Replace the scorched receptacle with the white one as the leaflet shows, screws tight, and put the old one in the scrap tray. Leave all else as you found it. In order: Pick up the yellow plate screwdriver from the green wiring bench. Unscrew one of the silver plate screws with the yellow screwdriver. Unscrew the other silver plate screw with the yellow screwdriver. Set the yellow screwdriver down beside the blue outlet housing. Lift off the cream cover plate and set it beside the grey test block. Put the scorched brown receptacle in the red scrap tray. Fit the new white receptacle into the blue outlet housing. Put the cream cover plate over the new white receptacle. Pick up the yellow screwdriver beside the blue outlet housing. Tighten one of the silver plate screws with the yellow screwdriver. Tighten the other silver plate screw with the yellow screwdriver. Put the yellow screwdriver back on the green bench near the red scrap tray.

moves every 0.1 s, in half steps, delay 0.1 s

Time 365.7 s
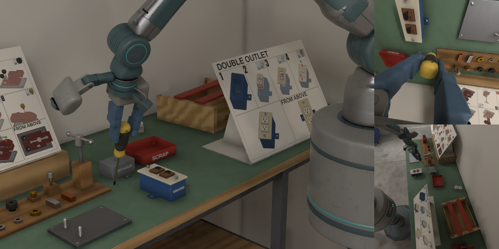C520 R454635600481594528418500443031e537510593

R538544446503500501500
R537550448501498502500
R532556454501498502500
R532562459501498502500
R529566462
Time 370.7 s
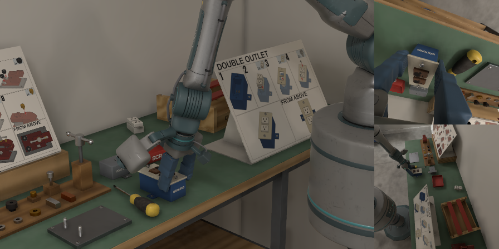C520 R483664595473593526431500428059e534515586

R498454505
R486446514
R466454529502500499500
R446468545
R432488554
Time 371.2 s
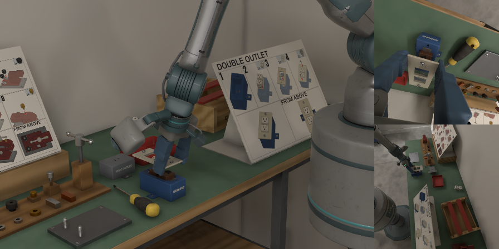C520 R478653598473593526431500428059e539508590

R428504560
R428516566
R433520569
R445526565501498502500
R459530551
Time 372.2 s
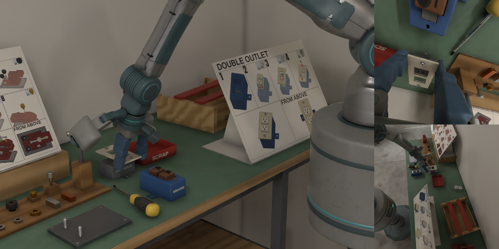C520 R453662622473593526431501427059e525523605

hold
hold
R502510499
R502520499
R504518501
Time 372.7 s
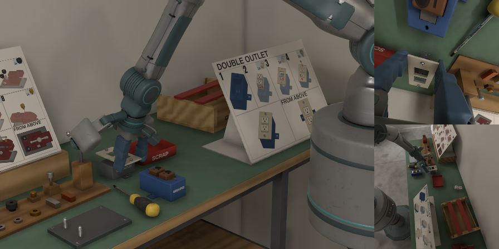C520 R453664622473593526431501427059e525524605

R504510501500500500514
hold
hold
hold
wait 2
R509472488
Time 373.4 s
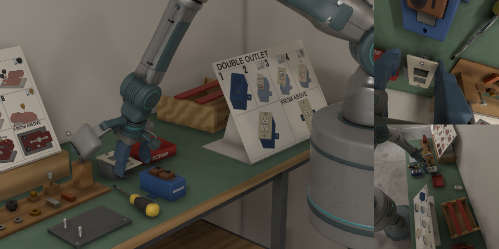C520 R453666622474593526431501427073e523527605

R518446479498500501475
R537436467496500499500
R559442457490498495500
R571450449487498492500
R580456445485498493500
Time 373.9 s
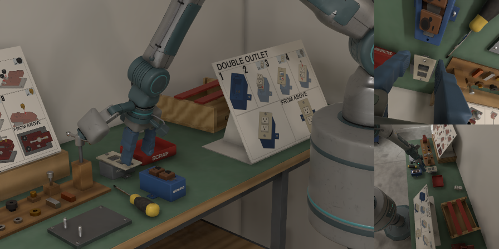C520 R460654615474594522432499427048e532515602

R585458446483498493500
R580462450483498495500
R554490466488500496500
R524520485492500496500
R505528496
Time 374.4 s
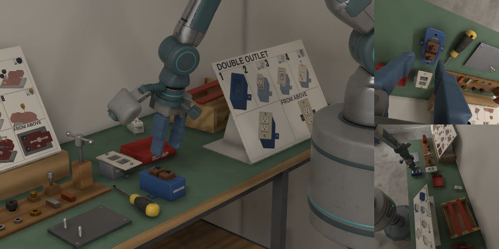C520 R479645603478597510433492426048e544502600

R500518500
R502506499
R504502501
hold
hold
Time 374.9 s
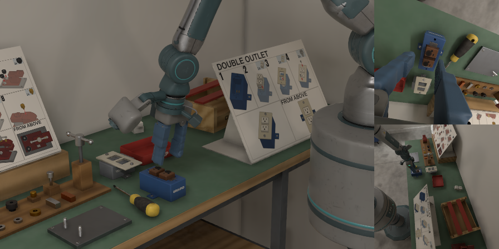C520 R479650603479597508433492427048e541505600

hold
R499522503
R494544506
R495544508
R498530507
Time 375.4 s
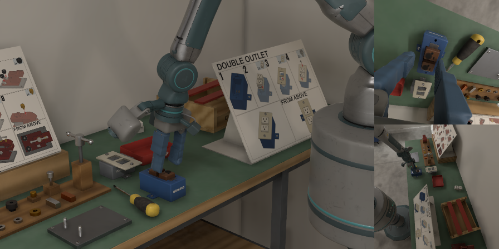C520 R478657604479598508433492427048e537509600

R503514503
hold
hold
R504498501500500500469
hold
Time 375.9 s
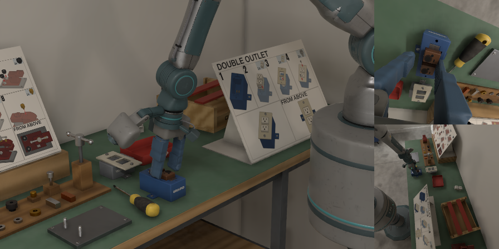C520 R478660604479597508433491427048e535512601

hold
hold
hold
hold
hold
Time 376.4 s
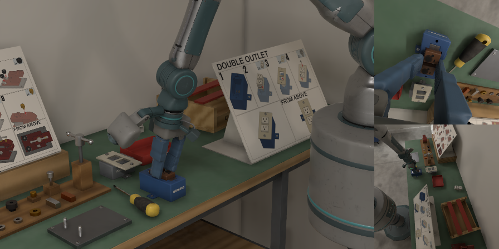C520 R478660604479597508433491427031e535512601

hold
R504478501
R503454503
R499436515501494502500
R493428532503488503500
R486422556506478504500
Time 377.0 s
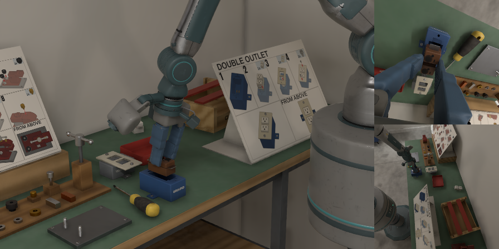C520 R477650607478597508435491424031e540506602

R484424574506470506500
R486434586508466504500
R488448591510462503500
R489468598511458500500
R489488604511456496500
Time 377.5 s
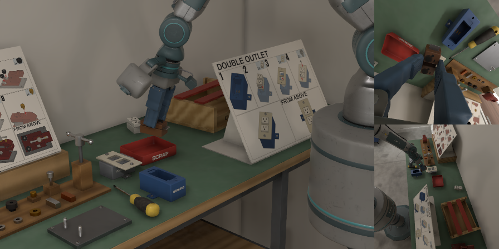C520 R473634628472596506462495408031e550498613

R492510603508454493500
R497530597503454490500
R498550588497456491500
R498564577492458490500
R501570561490464495500
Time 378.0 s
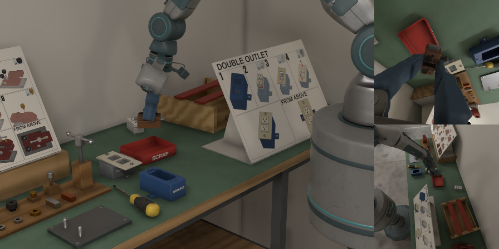C520 R470642655479598496503497400031e545506630

R501566544491472499500
R504544522496486501500
R504520505
R504506499501500502500
hold
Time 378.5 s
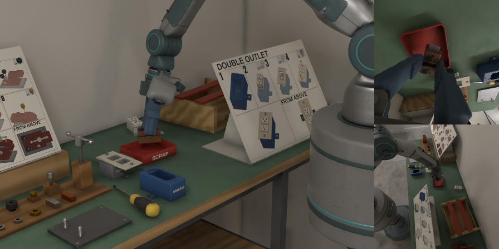C520 R470655663481597488520492402031e538519642

hold
hold
hold
R502524499
R502548499
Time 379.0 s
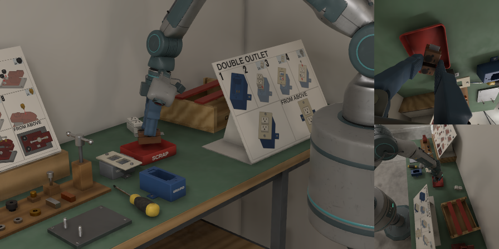C520 R470656663481597488520491402031e538520642

R500548500
R503530501500500500512
R506514500
hold
hold
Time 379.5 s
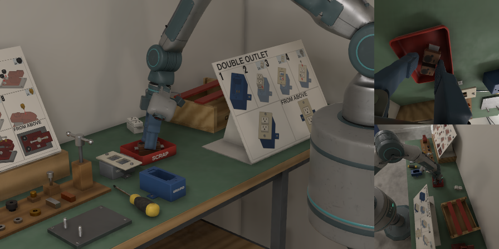C520 R470665663482597487520491402043e534527644

hold
hold
R502468499503498501500
R501444504505492502505
R498452524514472503500
R494480547520454503500
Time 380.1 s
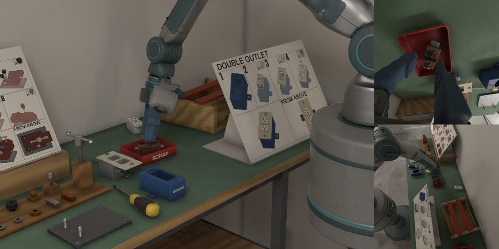C520 R469658664481598489525494403048e536522643

R489494559527444503500
R490498561529442502500
R488494562528440501500
R489492564529440498500
R489494564528440496500
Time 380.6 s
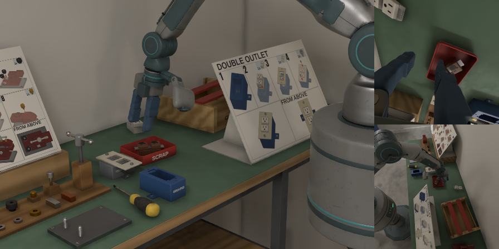C520 R466657680481598503572516432048e536524645

R489494564528440494500
R490492565526440490500
R490490565525442487500
R493490569524442483500
R494488570523442481500
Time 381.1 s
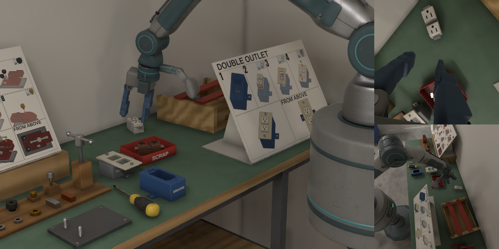C520 R462656698484597516598518487048e535529649

R497486575524444479500
R502484576525446474500
R506492568522456477500
R505504556515468484500
R504510535509484490500
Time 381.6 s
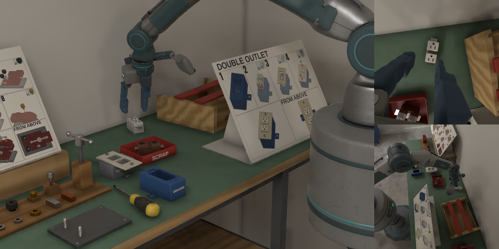C520 R461654717493595529593495537048e533538654

R503512514
R501508502
R502500499501500502500
hold
hold
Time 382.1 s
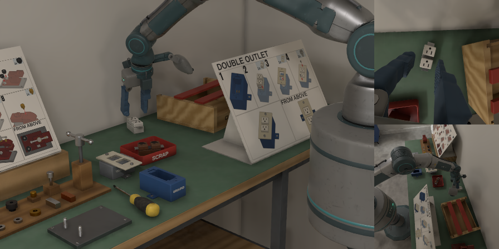C520 R461657721495595531591491541048e531543656

hold
R494520506
R488540513500498500500
R488542513
R492526507
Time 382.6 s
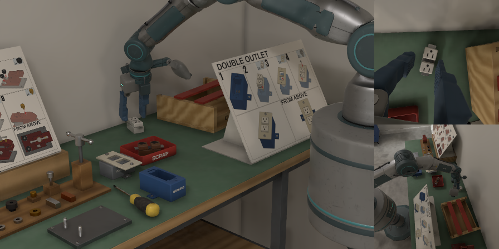C520 R459663723495595531590491542048e530548657

R499512503
hold
hold
R504496499501500502469
hold
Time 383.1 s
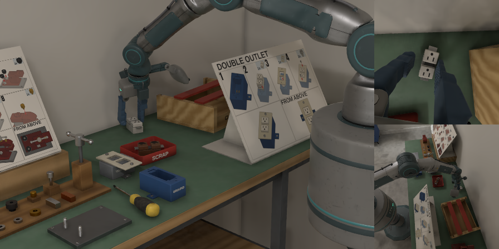C520 R458665723494595531590491542048e529552658

hold
hold
hold
hold
R503468497
R503438490499502503500
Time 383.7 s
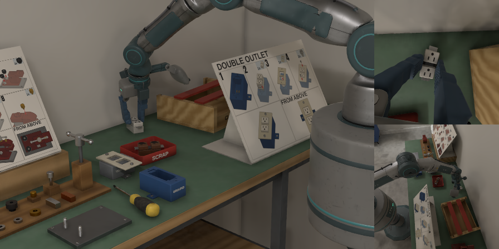C520 R458665723494595532590492542030e529552658

R494420466494516513500
R484422438488530526500
R480422420486540533500
R484424414483544534500
R491426412478548533500
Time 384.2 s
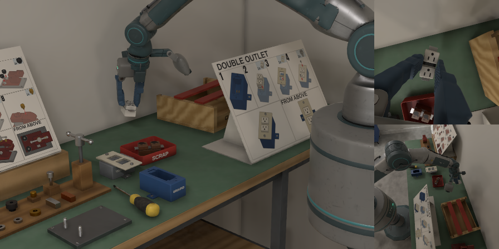C520 R454647711484595528597510523030e534533651

R500430411476550532500
R507436408474552528500
R508444404473554527500
R507452402471558525500
R508460397470560522500
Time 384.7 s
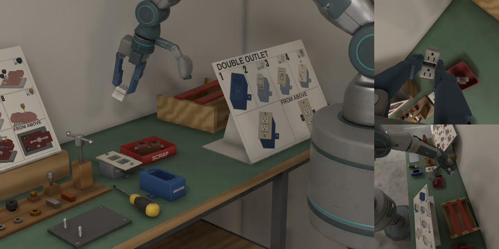C520 R454629687467592520588538471030e543512638

R508470393469562520500
R509478390466564519500
R518486391465566515500
R528496394462568507500
R533510397462568501500
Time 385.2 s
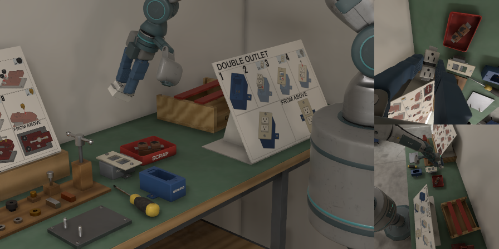C520 R457622658461591515546533418030e550500624

R534522400462566495500
R536534404461564486500
R538544410463564479500
R539558414462562471500
R539564414462558465500
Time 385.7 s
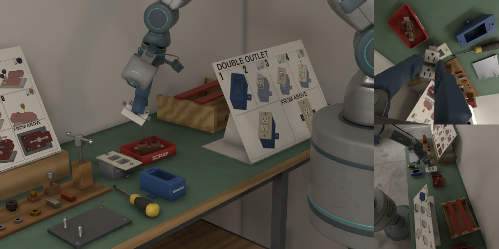C520 R466629631476597504486500401030e549500616

R542562410464556458500
R545554407466554453500
R540550417472544459500
R530546436480532467500
R519532465487518481500
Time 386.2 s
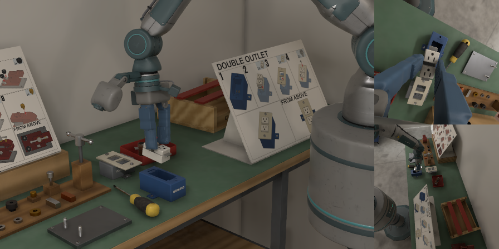C520 R477646608509597478436489424030e535512614

R507520489
R504508501
R503504501
hold
R502500499
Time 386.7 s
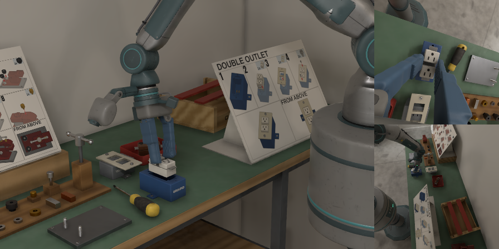C520 R479651604515595472429491430030e531517614

hold
hold
hold
R503502501497500503500
R503508501496500506500
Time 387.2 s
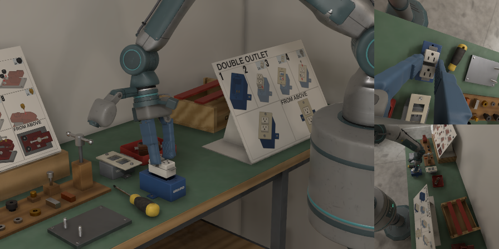C520 R479652603515595472429490430030e530518614

R504512501498500505500
R504512501
R502506499
hold
hold
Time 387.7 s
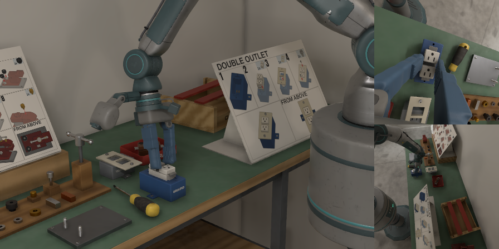C520 R479655604513595470430487430030e530519615

hold
R504510499
R504522499
R502520499
R502512499
hold
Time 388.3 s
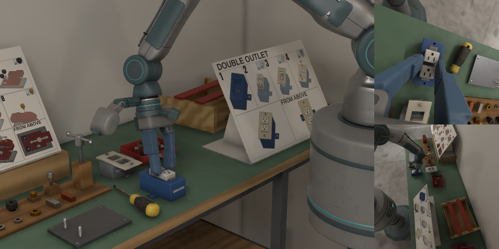C520 R479659604513595470430488430030e528521615

hold
R502504499499500503514
hold
hold
R504500501
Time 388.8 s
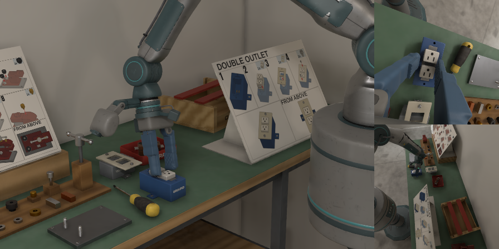C520 R478660604513595470430487430044e527522615

R504496501
R502488499
R501476497
R501464497
R501458497
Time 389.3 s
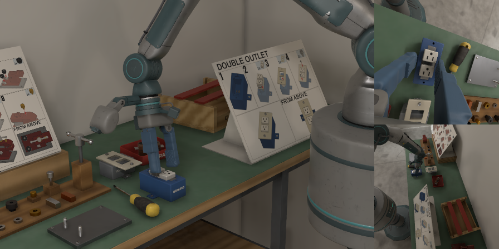C520 R478657603512595470430487430044e528520615

R502470499
hold
hold
hold
R503504526521502499529
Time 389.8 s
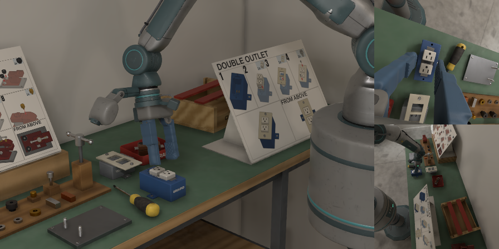C520 R478652603512595470430487430044e531517615

R501510555543502501500
R482504568558502513500
R457492569563502526500
R432476546554498538500
R412466517540492547500
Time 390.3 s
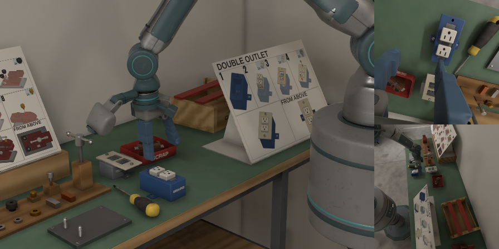C520 R471653618500599511428508431073e532515609

R421480499525492540500
R442504493512492528500
R465516498506496517500
R487514500503498508500
R498506501
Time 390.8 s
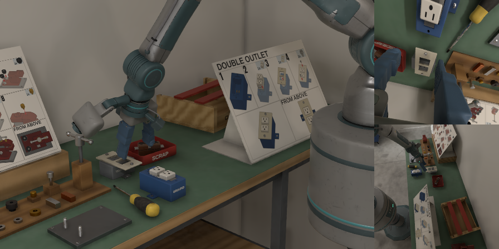C520 R455652618473593526431500428073e531516603

R503502501
R503500501
hold
hold
R499512504
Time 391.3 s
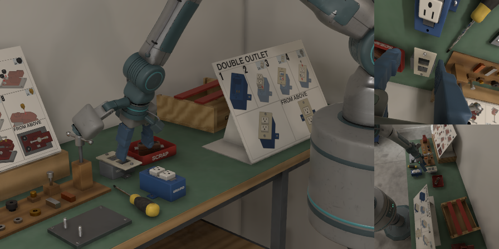C520 R455653618473593526431500428073e530517603

R496530508
R493542511
R492546513
R497538514
R500526511
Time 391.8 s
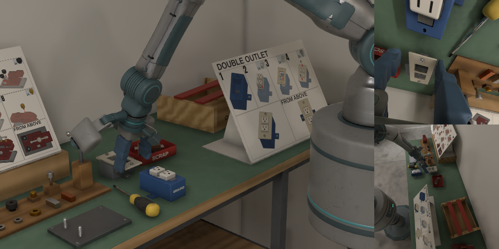C520 R453664621473593526431500428073e525524604

R502510506
hold
hold
R502498499500500500474
hold
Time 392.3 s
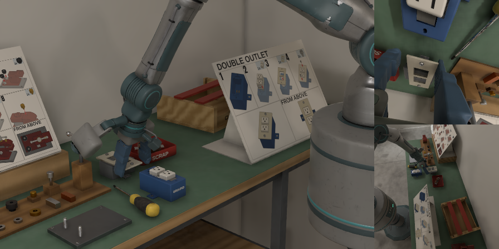C520 R453666622473593526431500428073e524526605

hold
hold
hold
hold
R504472499
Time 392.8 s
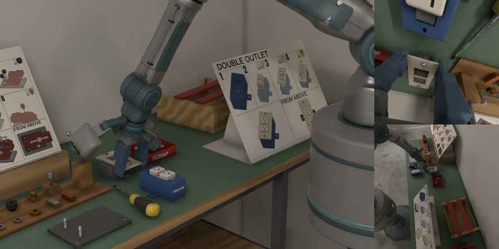C520 R452666622473593526431500428059e523527605

R507446495
R520432480
R538434463
R552458449502500499500
R563486439502502499500
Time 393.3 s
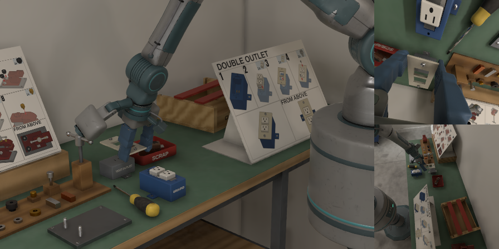C520 R458653617472593526431500428059e531516602

R570508434502502499500
R574514433
R579516435
R579518442497500499500
R556522461
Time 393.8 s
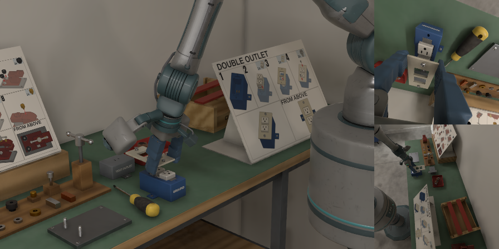C520 R477655599473592527431501428059e537511591

R531526480
R514522493
R506512498
hold
R504498501
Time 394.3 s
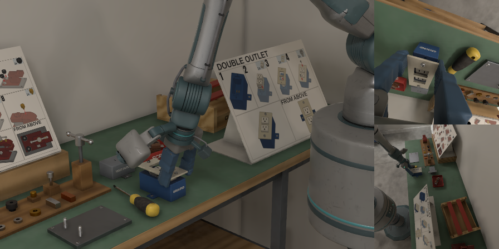C520 R483661595474593526431500428059e536512587

hold
hold
R502498499
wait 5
R502498499
hold
R502500499
R504504499
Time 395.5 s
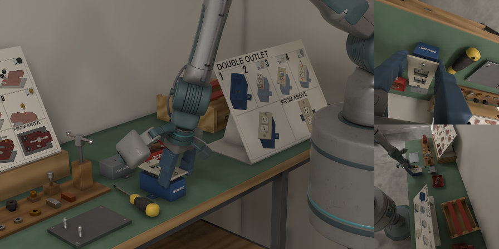C520 R483661595474593526431500428059e535513586

R504506501
hold
R503500501
hold
hold
R502500499
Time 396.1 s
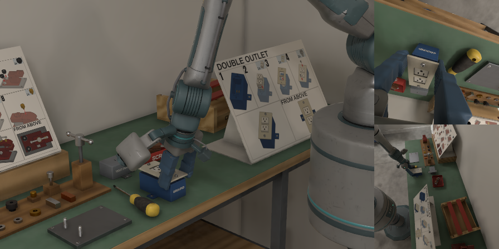C520 R483663595474593526431500428059e535514586

R502504499
hold
R503500497
hold
R506498500
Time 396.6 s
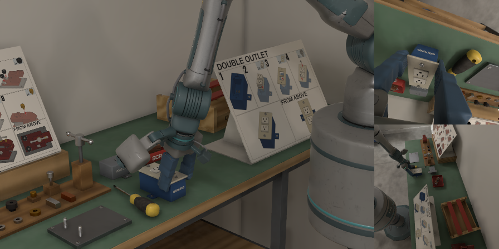C520 R483664595474593526430500428059e534515586

hold
R505500502
R503502501
R502504499
hold
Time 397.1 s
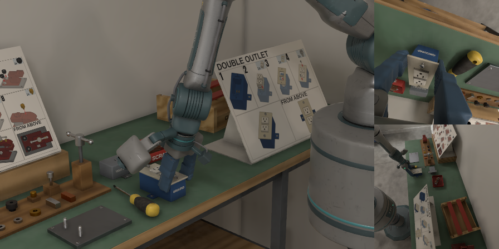C520 R483664595474593526431500428059e534515586

hold
R502500499498500501513
hold
R502500499501500502500
hold
hold
